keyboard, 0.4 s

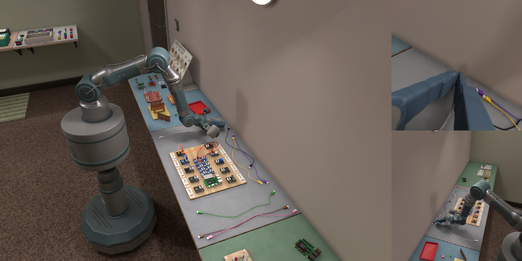R 135 1024 1477, 85 41 34, 45 -20 -87, 2. Base. Camera 1063, -2 58 81, 100 3 0

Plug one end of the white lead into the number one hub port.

> d1 r3 s5 z20
